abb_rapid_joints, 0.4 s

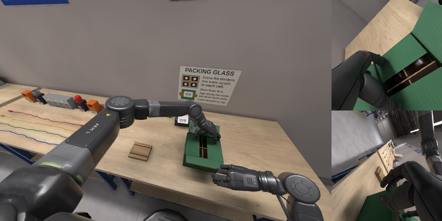R joints -6 24 10 125 92 -93 -87, 288 -152 149, 33 49 -81, -31 86 40, 13, tips 15 33 125, 24 61 126, 6 61 126, -10 40 66, -22 39 60. L joints 83 8 -98 70 105 -46 -37, 483 -110 137, 6 1 -100, 0 100 1, 94, tips 15 5 124, 24 -104 125, 7 -105 125, -10 -40 67, -21 -39 60. Torso joints 375. Base. Head 13 40. Camera 74 18 657, 74 18 -64, 23 -97 0
T_ROB_R: MoveAbsJ [-5.9,23.5,9.9,125.3,91.7,-92.5,-87.0], vmax, fine, tool0;
T_ROB_R: g_MoveTo 13.1;
T_ROB_R: Set_thumb [15.0,32.8,124.8];
T_ROB_R: Set_index [23.7,61.1,125.8];
T_ROB_R: Set_middle [6.1,60.6,125.5];
T_ROB_R: Set_ring [-9.7,40.2,66.0];
T_ROB_R: Set_little [-21.6,39.4,59.7];
T_ROB_L: MoveAbsJ [83.0,8.2,-98.1,70.5,104.6,-46.1,-36.9], vmax, fine, tool0;
T_ROB_L: g_MoveTo 94.3;
T_ROB_L: Set_thumb [15.2,5.0,124.4];
T_ROB_L: Set_index [23.9,-103.8,125.0];
T_ROB_L: Set_middle [6.6,-104.7,125.3];
T_ROB_L: Set_ring [-9.9,-40.0,66.6];
T_ROB_L: Set_little [-20.9,-39.4,60.0];
Set_torso [374.6];
Set_base [0.0,0.0,0.0];
Set_head [13.4,39.9];

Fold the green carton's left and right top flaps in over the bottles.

T_ROB_R: g_MoveTo 13.2;
T_ROB_R: Set_thumb [15.3,33.0,124.0];
T_ROB_R: Set_index [23.7,61.4,125.7];
T_ROB_R: Set_middle [6.1,60.5,125.6];
T_ROB_R: Set_little [-21.4,39.4,59.8];
T_ROB_L: MoveAbsJ [83.0,8.1,-98.0,70.5,104.4,-46.3,-36.8], vmax, fine, tool0;
T_ROB_L: g_MoveTo 92.6;
T_ROB_L: Set_thumb [18.1,5.8,124.3];
T_ROB_L: Set_index [23.8,-104.1,125.1];
T_ROB_L: Set_middle [5.6,-101.0,126.3];
T_ROB_L: Set_ring [-9.9,-40.1,66.8];
T_ROB_L: Set_little [-20.7,-39.5,60.1];
Set_head [13.3,39.9];
